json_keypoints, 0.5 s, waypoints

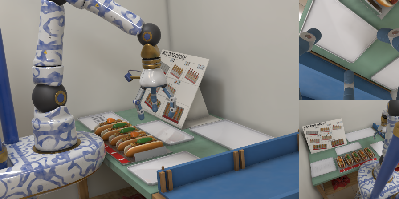R 356 -166 179, -1 0 -100, 99 10 -1, 89, tips 0 -53 147, 46 26 147, -46 26 147. Base. Camera -301 -1544 609, 41 88 -24, 89 -44 -9
{"arm": {"points": [356.4, -165.9, 299.1, 301.3, -171.2, 179.4, 410.2, -160.2, 178.8], "thumb": [0.0, -52.8, 147.1], "index": [45.9, 26.0, 147.0], "middle": [-45.8, 26.1, 146.7]}, "base": [0.0, 0.0, 0.000]}

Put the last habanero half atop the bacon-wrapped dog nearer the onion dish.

{"arm": {"points": [358.1, -196.2, 310.5, 302.5, -202.8, 191.0, 411.9, -191.7, 190.1], "thumb": [0.0, -53.0, 147.1], "index": [46.3, 26.1, 147.0], "middle": [-46.2, 26.2, 146.7]}, "base": [0.0, 0.1, 0.000]}
